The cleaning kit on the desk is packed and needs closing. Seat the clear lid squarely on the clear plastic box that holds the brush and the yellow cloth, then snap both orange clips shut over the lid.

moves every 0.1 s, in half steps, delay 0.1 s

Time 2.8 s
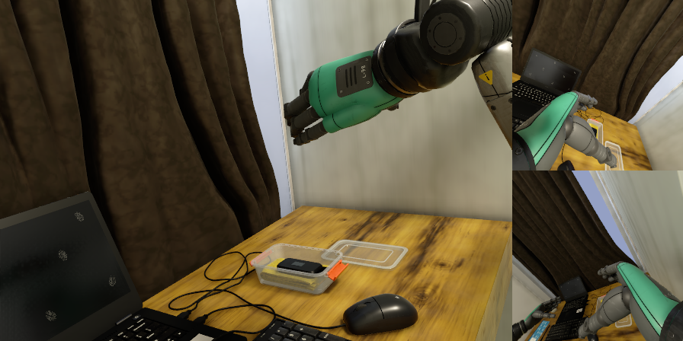C511 R609478442424531442437488576096t515488623i521606624m504606625r487607622l472604602e712537456 L527510388518543588598500479096t515512623i521394624m504394625r487393622l472396602e579566324

hold
Lt500501499i500498499
Lt500508497i500491496m500495498r500498499
Lt499515492i500484491m500490494r500492495l499495497
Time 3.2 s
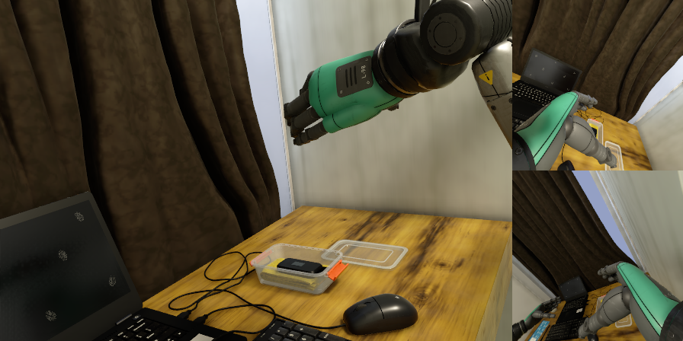C511 R609478442424531442437488576096t515488623i521606624m504606625r487607622l472604602e712537456 L527510387518543588598500480096t515512623i521394624m504394625r487393622l472396602e579566324

Lt501520487i500479485m500482487r500485490l499489492
Lt501516487i500484488m500482486r500483488l498483485
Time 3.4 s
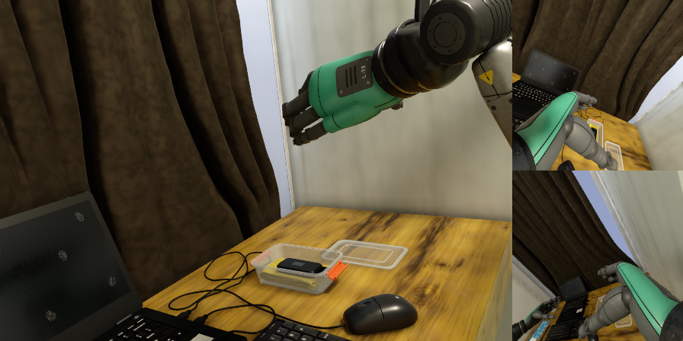C511 R609478442424531442437488576096t515488623i521606624m504606625r487607622l472604602e712537456 L527510387518543588598500480096t515517621i521391623m504391624r487392621l472395602e579566324

Lt499509491i500490490l499487488
Lt499505495m500494495r500492494
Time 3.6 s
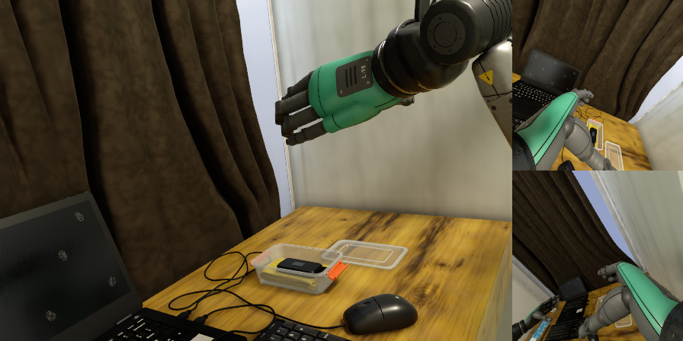C511 R609478442424531442437488576096t515488623i521606624m504606625r487607622l472604602e712537456 L527510387518543588598500480096t516531612i521375612m504376613r487379612l471384594e579566324

Lt500501498i500498497r500495495l499496495
Lt500499501i500502501m500500501r500499499l500499499
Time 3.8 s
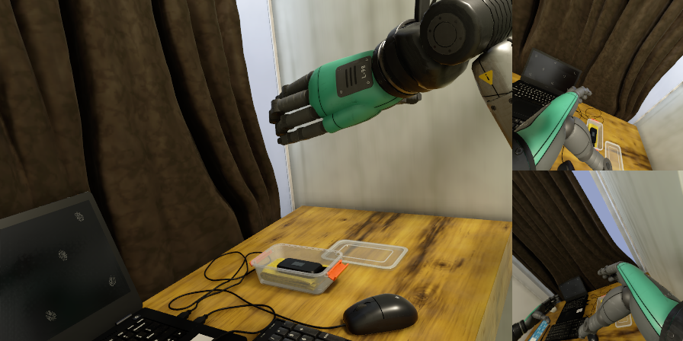C511 R609478442424531442437488576096t515488623i521606624m504606625r487607622l472604602e712537456 L527510387518543588598500480096t515536607i521371608m504371609r487373608l470378587e579566324

L502504505498504504500t500495505i500506505m500505505r500505504l502505505
L503510512496508509500t500493506i500505504r500504504
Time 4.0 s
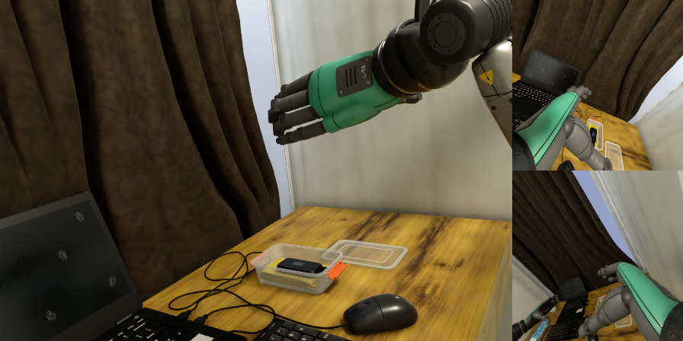C511 R609478442424531442437488576096t515488623i521606624m504606625r487607622l472604602e712537456 L527510387518543588598500480096t515536607i521371608m504370609r487371605l470377586e579566324

L505518519493514517500t500495504i500505504m500506504r500504504l501504504
L506522526493518521500t500497502i500505504m500506504r500505504
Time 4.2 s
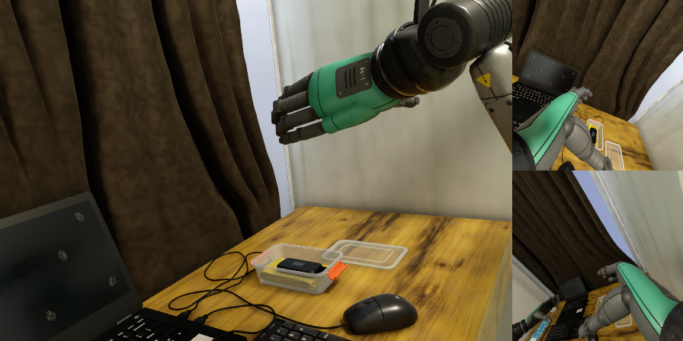C511 R609478442424531442437488576096t515488623i521606624m504606625r487607622l472604602e712537456 L527511389519545587597503477096t515532611i521375611m504374613r487375609l471381591e580566324

L506526531492522525500m500504503l500501501
L508528534491524527500t500498501
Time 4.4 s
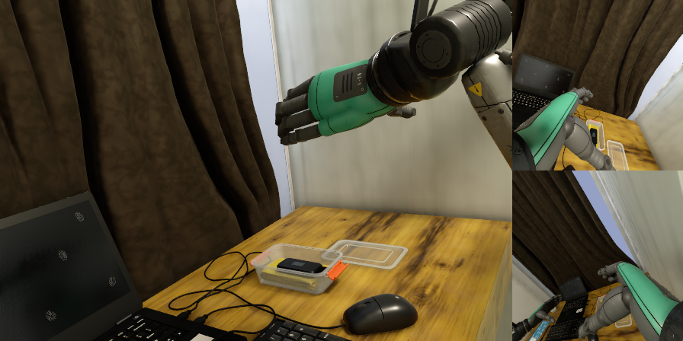C511 R609478442424531442437488576096t515488623i521606624m504606625r487607622l472604602e712537456 L528514391521549585595509471096t515529612i521378613m504378615r487377611l471382592e581567325

L509530534488524528500t500498502
L509530534488524529500
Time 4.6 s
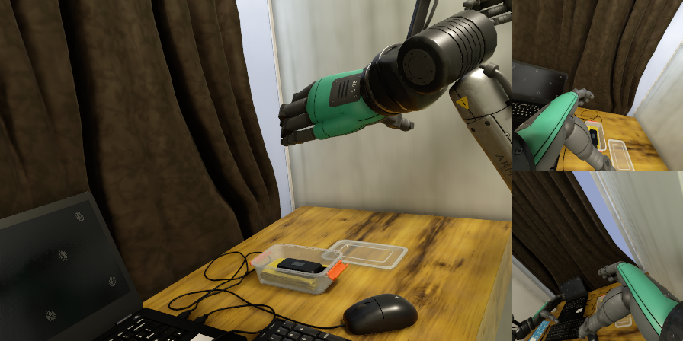C511 R609478442424531442437488576096t515488623i521606624m504606625r487607622l472604602e712537456 L529517394524553581591517463096t515529613i521380615m504379616r487379613l472383592e581567325

L509530534489524530500
L509530536489524530500t500499500i500503502m500502501
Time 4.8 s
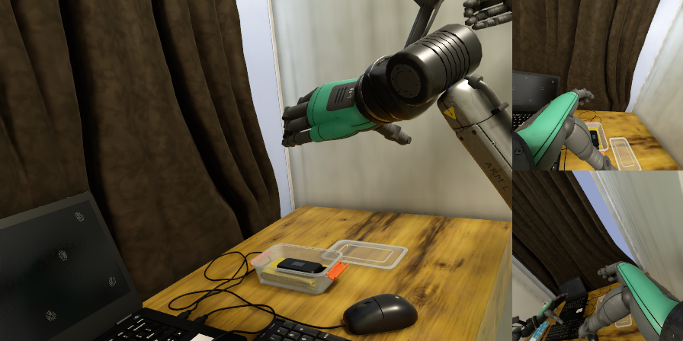C511 R609478442424531442437488576096t515488623i521606624m504606625r487607622l472604602e712537456 L530520398525559577586524454096t515527615i521380615m504380616r487379613l472383592e582567325

L510532537490524528500i500501500m500500501
L510532537490524528500i500499500
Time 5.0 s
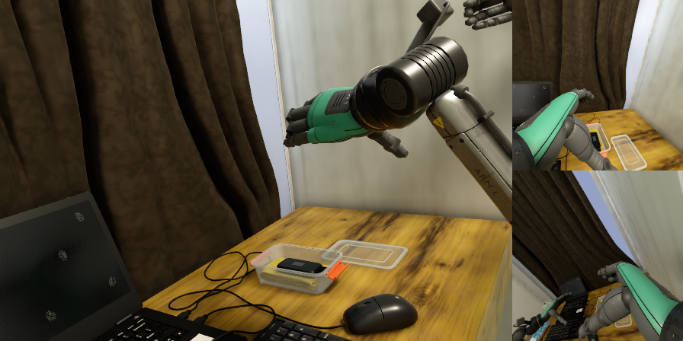C511 R609478442424531442437488576096t515488623i521606624m504606625r487607622l472604602e712537456 L531523401524565572578531446096t515526615i521381616m504380617r487379613l472383592e582567325

L511530535490524528500m500499499
L509530534489524530500i500499500
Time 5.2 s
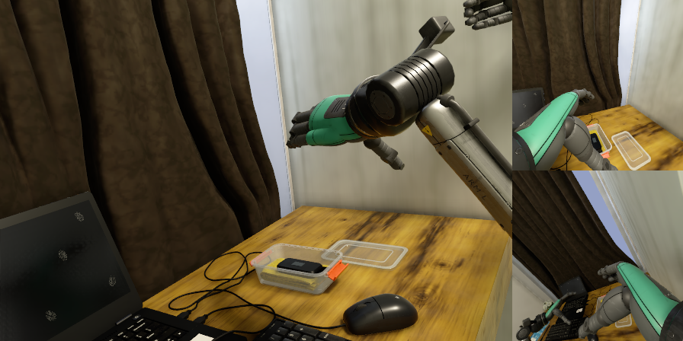C511 R609478442424531442437488576096t515488623i521606624m504606625r487607622l472604602e712537456 L532527405524570568570536438096t515526615i521381616m504380617r487379613l472383592e581567325

L509530534488526528500
L511530535488526528500
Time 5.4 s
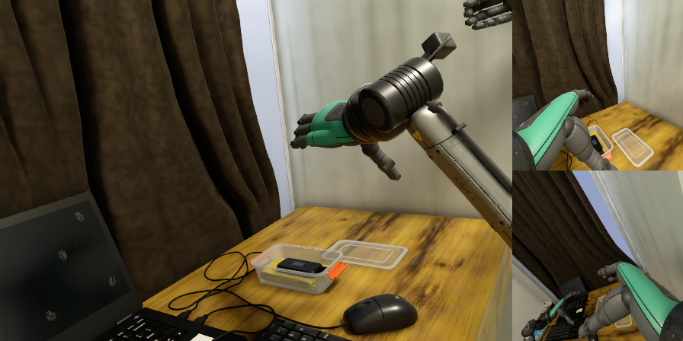C511 R609478442424531442437488576096t515488623i521606624m504606625r487607622l472604602e712537456 L532530408522574563560540431096t515526615i521380616m504380616r487379613l472383592e581567325

L510530537490524528500
L510532537489524530500
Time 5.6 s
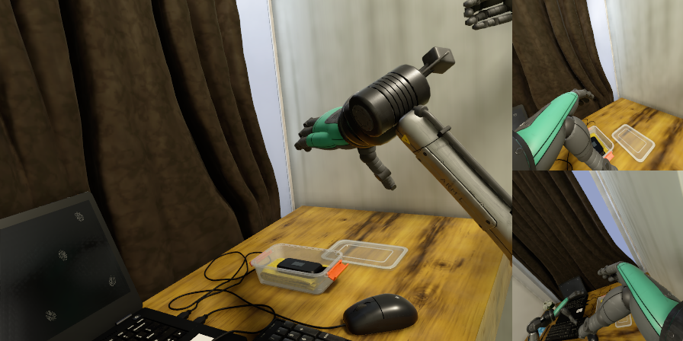C511 R609478442424531442437488576096t515488623i521606624m504606625r487607622l472604602e712537456 L533533411521578559552542426096t515526615i521380616m504380616r487379613l472383592e579566325

L511530535489524530500
L513530536490524528500
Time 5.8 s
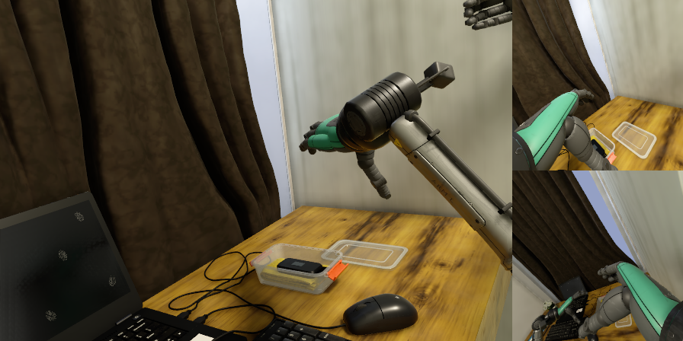C511 R609478442424531442437488576096t515488623i521606624m504606625r487607622l472604602e712537456 L534537415517583553538544419096t515526615i521380616m504379616r487379613l472383592e577565325

L511530535490524528500
L511532535490524528500
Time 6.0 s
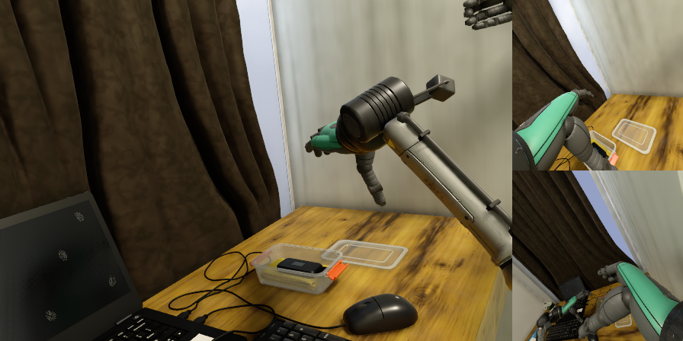C511 R609478442424531442437488576096t515488623i521606624m504606625r487607622l472604602e712537456 L535540419512586549526544414096t515526615i521380616m504379616r487379613l472383592e575564325

L511530535489524530500
L513532536490524528500
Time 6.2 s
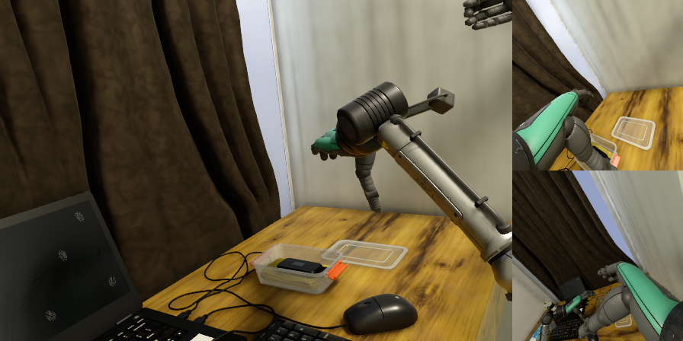C511 R609478442424531442437488576096t515488623i521606624m504606625r487607622l472604602e712537456 L536543421509589545517544412096t515526615i521380616m504379616r487379613l472383592e573562325

L513530536490526528500
L513532536490526528500
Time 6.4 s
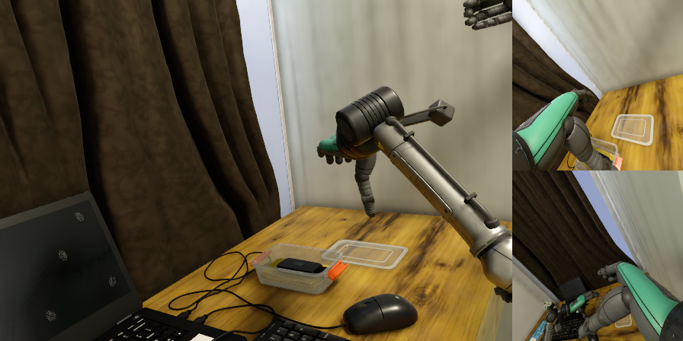C511 R609478442424531442437488576096t515488623i521606624m504606625r487607622l472604602e712537456 L537547426502591541502541409096t515526615i521380616m504379616r487379613l472383592e570561326

L511532535489524530500
L514532534490524528500
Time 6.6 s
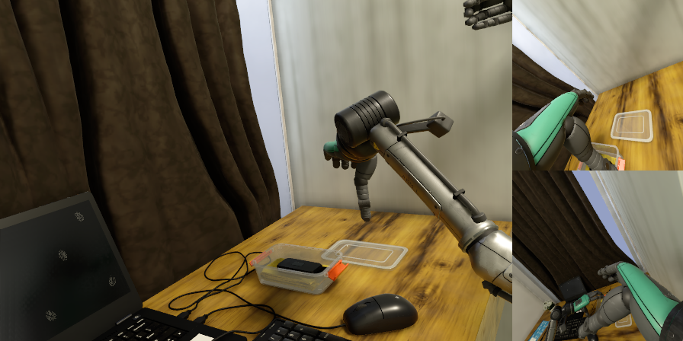C511 R609478442424531442437488576096t515488623i521606624m504606625r487607622l472604602e712537456 L538551429496593537490537408096t515526615i521380616m504379616r487379613l472383592e568559326

L514532534490524528500
L513532536490526528500
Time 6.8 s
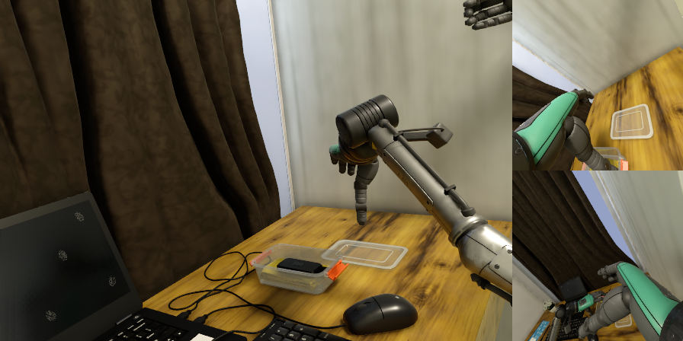C511 R609478442424531442437488576096t515488623i521606624m504606625r487607622l472604602e712537456 L539553432491593535481533407096t515526615i521380616m504379616r487379613l472383592e565557327

L513532536490526528500
L513532536490524528500
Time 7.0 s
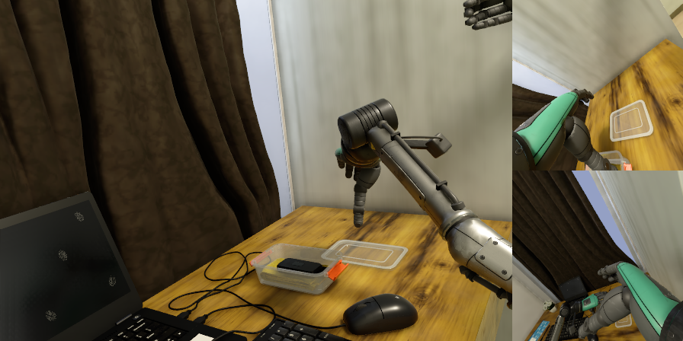C511 R609478442424531442437488576096t515488623i521606624m504606625r487607622l472604602e712537456 L540558436483593532467525409096t515526615i521380616m504379616r487379613l472383592e562555329

L513530531490522528500
L510528528492520525500
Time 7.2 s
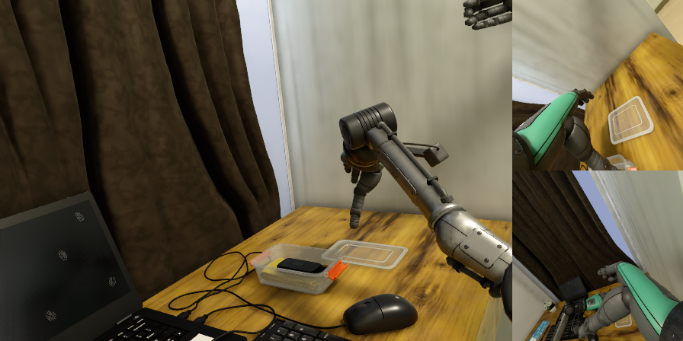C511 R609478442424531442437488576096t515488623i521606624m504606625r487607622l472604602e712537456 L541561440477593530457518411096t515526615i521380616m504379616r487379613l472383592e559552331

L510522524493518521500
L509520521495516517500
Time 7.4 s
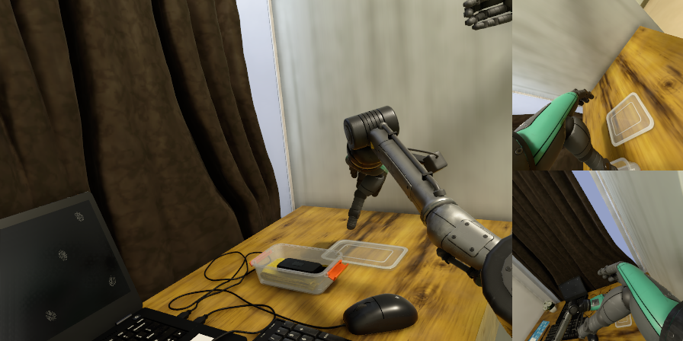C511 R609478442424531442437488576096t515488623i521606624m504606625r487607622l472604602e712537456 L542564442470591528450510414096t515526615i521380616m504379616r487379613l472383592e556550333

L507512514497510512500
hold
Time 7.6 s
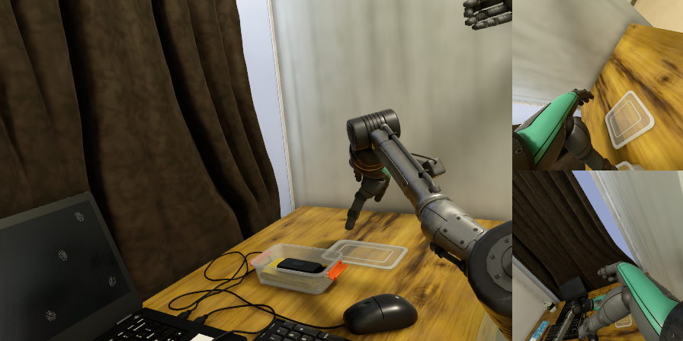C511 R609478442424531442437488576096t515488623i521606624m504606625r487607622l472604602e712537456 L542566445466590528444505417096t515526615i521380616m504379616r487379613l472383592e555549334

L502500501500502500500
R501498498
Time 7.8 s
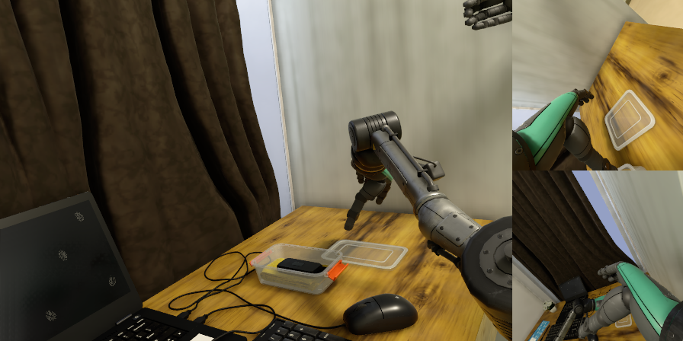C511 R609478442424531442437488576096t515488623i521606624m504606625r487607622l472604602e712537456 L543567446464589528443503418096t515526615i521380616m504379616r487379613l472383592e554549335

hold
L500498500
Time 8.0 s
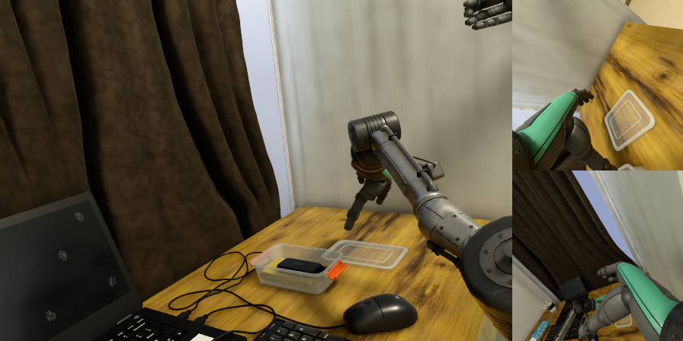C511 R609478442424531442437488576096t515488623i521606624m504606625r487607622l472604602e712537456 L543567445465589528442503418096t515526615i521380616m504379616r487379613l472383592e554549335

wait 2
L500502500
L500514504
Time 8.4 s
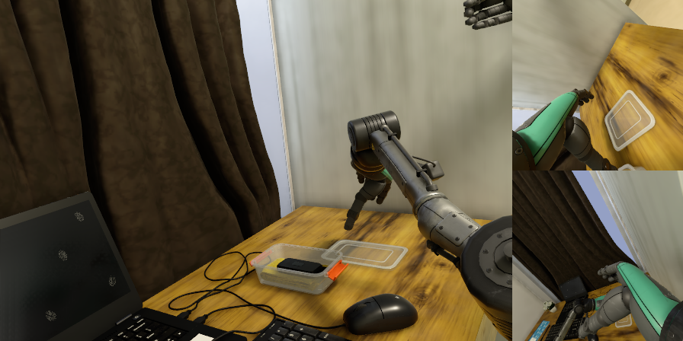C511 R609478442424531442437488576096t515488623i521606624m504606625r487607622l472604602e712537456 L543567446465589528442504418096t515526615i521380616m504379616r487379613l472383592e554549335

L500532511
L502546516
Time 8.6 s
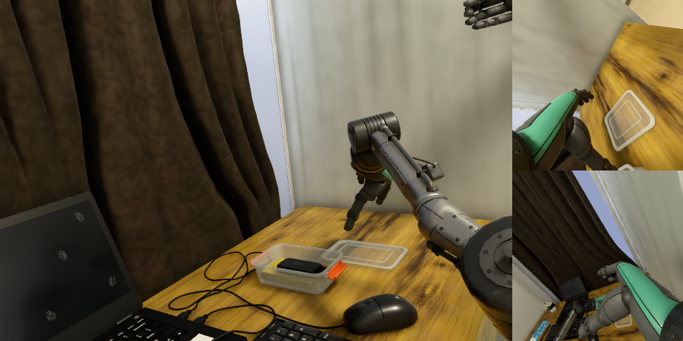C511 R609478442424531442437488576096t515488623i521606624m504606625r487607622l472604602e712537456 L543568446465589528442503418096t515526615i521380616m504379616r487379613l472383592e554549335

L501554518
L502558520499502502500
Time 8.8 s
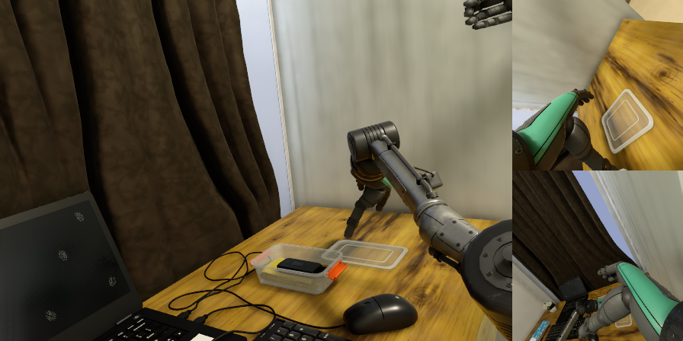C511 R609478442424531442437488576096t515488623i521606624m504606625r487607622l472604602e712537456 L543572447465589528442503418096t515526615i521380616m504379616r487379613l472383592e555550336

L502558520
L501556518
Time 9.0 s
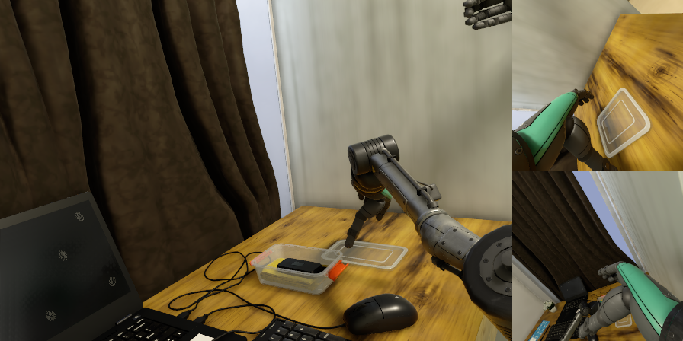C511 R609478442424531442437488576096t515488623i521606624m504606625r487607622l472604602e712537456 L543578449465589528442503419096t515526615i521380616m504379616r487379613l472383592e556552337

L500550515
L501540509e515518506
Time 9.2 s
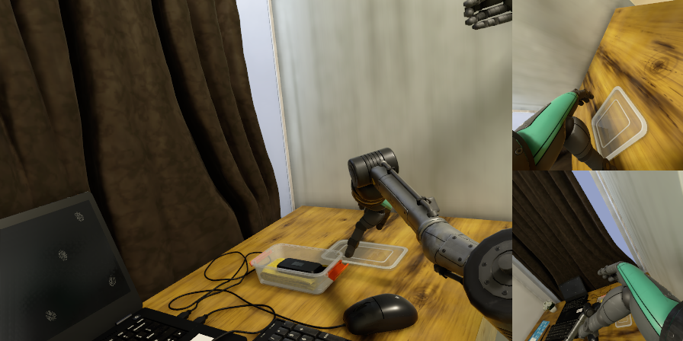C511 R609478442424531442437488576096t515488623i521606624m504606625r487607622l472604602e712537456 L543584451465589528442503419096t515526615i521380616m504379616r487379613l472383592e557553339

L501528503
L502522501
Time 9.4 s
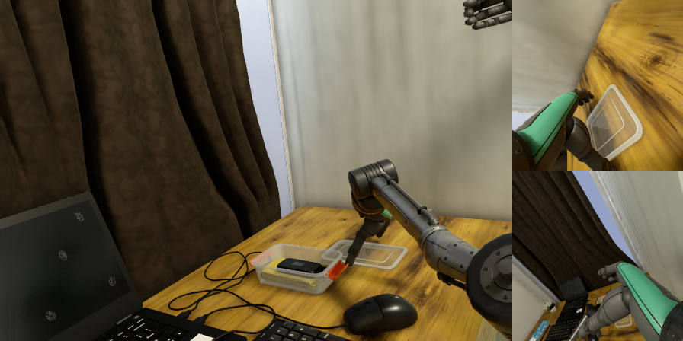C511 R609478442424531442437488576096t515488623i521606624m504606625r487607622l472604602e712537456 L543589453465589528442503419096t515526615i521380616m504379616r487379613l472383592e558555340

L500518500
hold
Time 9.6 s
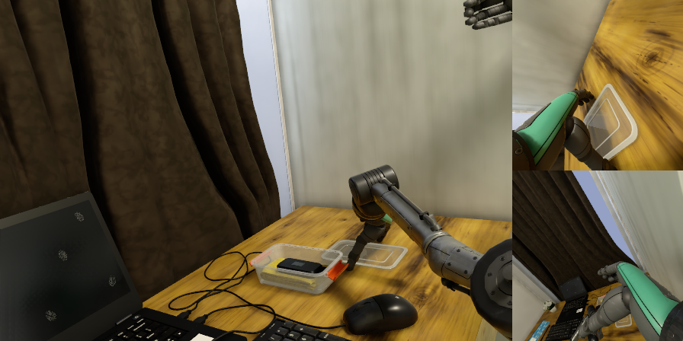C511 R609478442424531442437488576096t515488623i521606624m504606625r487607622l472604602e712537456 L543590453465589528442503419096t514526615i521380616m504379616r487379613l472383592e559556340

L498514499i501501500
Lt503500500
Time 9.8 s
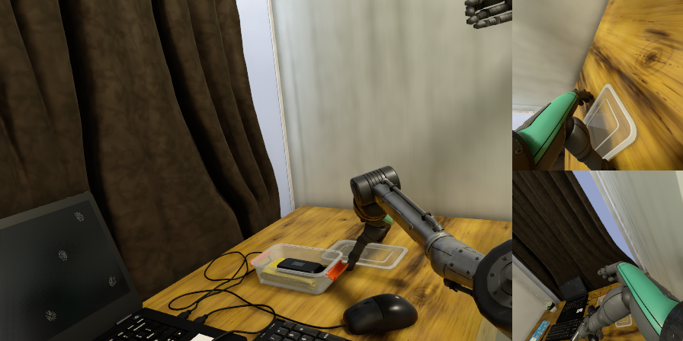C511 R610478442424531442437488576096t515488623i521606624m504606625r487607622l472604602e712537456 L543591453464589528442503419096t513526614i520379615m504379616r487379613l472383592e559556340

hold
Lt504500501i502502501
Li503502501
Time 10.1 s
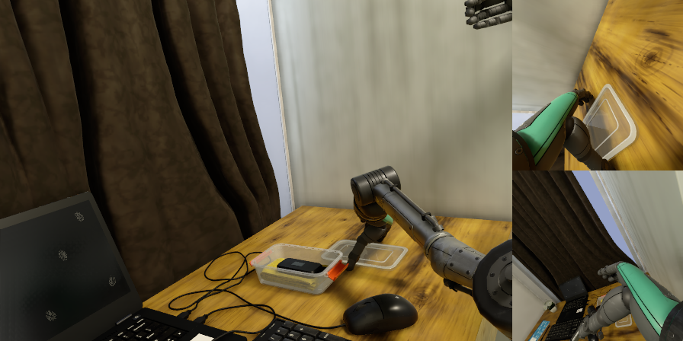C511 R610478442424531442437488576096t515488623i521606624m504606625r487607622l472604602e712537456 L543591453464589528442502419096t513527615i520380615m504379616r487379613l472383592e559556340

Lt505500501
L498514499
hold
L499510497t503495503i501505504m500505504r500505504l500504503
L497502497t502488507i501510507m500511507r500511507l500509507
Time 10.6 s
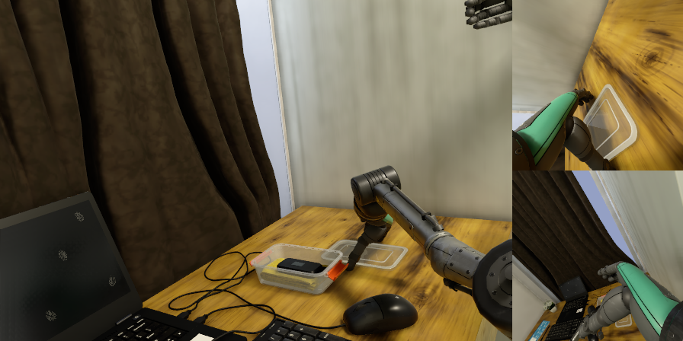C511 R610478442424531442437488576096t515488623i521606624m504606625r487607622l472604602e712537456 L543590453464589528442502419096t513527615i520380615m504380616r487380613l472383592e559556340

L497498497t502487507i501512508m500512507r500512507l500509508
L499498497i501515508m500511505r500506503
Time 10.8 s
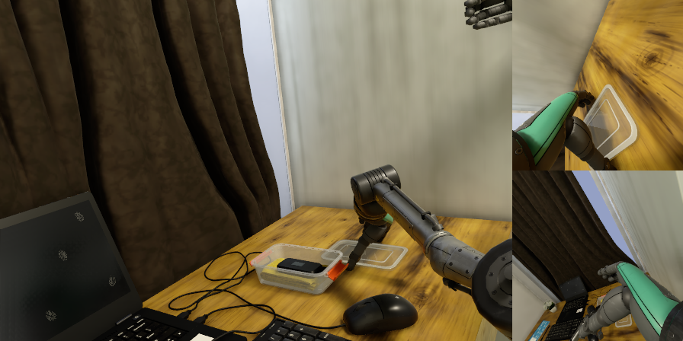C511 R610478442424531442437488576096t515488623i521606624m504606625r487607622l472604602e712537456 L543590452464589528442502419096t514525617i520383618m504387622r487387618l472389597e559556340

Lt501489505i501511505m500504502r500505502l500505504
L501502498t502490504i501508503m500499500r500504501l501504503
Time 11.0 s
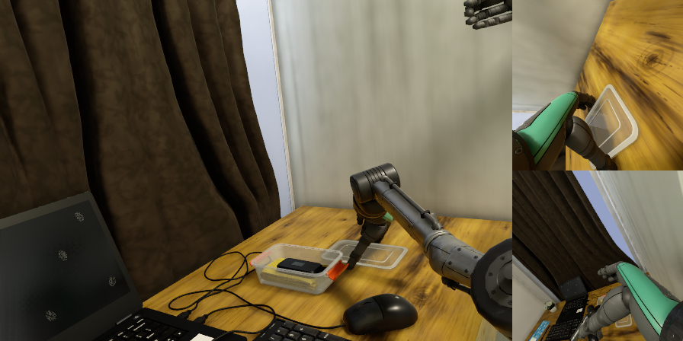C511 R609478442424531442437488576096t515488623i521606624m504606625r487607622l472604602e712537456 L543589452464589528442503419096t514521619i520387621m504392624r487391620l471392600e559556339

Lt502491504i501506503m500499500
L499504497t502492503
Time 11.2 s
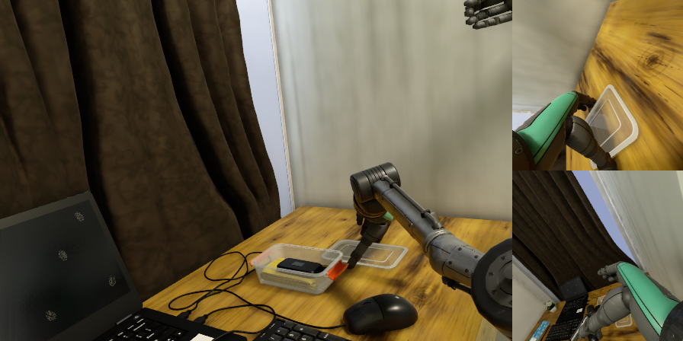C511 R609478442424531442437488576096t515488623i521606624m504606625r487607622l472604602e712537456 L543589452465589529442503419096t513517621i520393624m504393624r488394621l472396602e559556339

L499502497r500504500l500503502
L502502496
